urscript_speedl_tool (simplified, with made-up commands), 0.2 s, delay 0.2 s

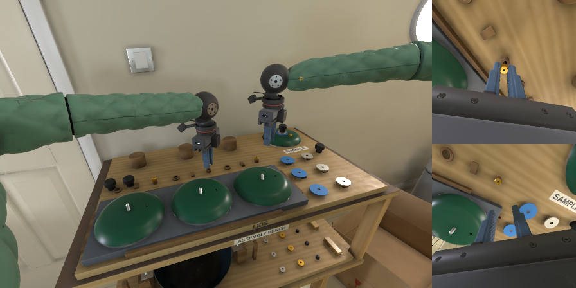R 175 327 628, 0 100 -1, 58 1 81, 30. L -44 391 591, 0 100 0, 45 0 90, 14. Base. Camera 455, -2 47 88, 100 4 0

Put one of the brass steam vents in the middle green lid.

right: speedl(in_tool([0.071, -0.002, 0.118, -0.01, 0.00, -0.36]), a=5)
right: rq_move(186)
left: speedl(in_tool([-0.062, -0.108, -0.066, -0.01, 0.00, -0.60]), a=5)
left: rq_move(236)
set_base([0.000, 0.000, 0.00])
